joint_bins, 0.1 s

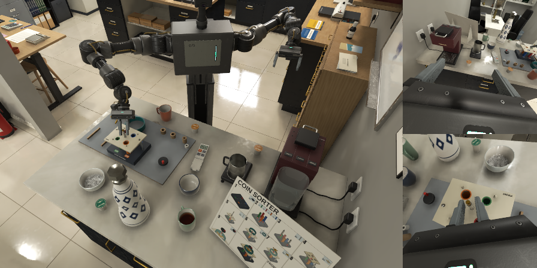R joints 114 71 -124 119 -44 -31 -50, 571 -446 151, 71 -3 -71, -5 -100 0, 24. L joints 80 128 -62 144 -24 16 -80, 338 432 361, 84 -41 -36, -46 -88 -8, 110. Torso joints 807. Base. Camera 1453 -108 1090, -67 5 -74, 8 100 0

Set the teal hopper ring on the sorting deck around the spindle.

130 128 129 128 126 129 129 55 128 128 128 128 128 128 128 255 128 128 128 128
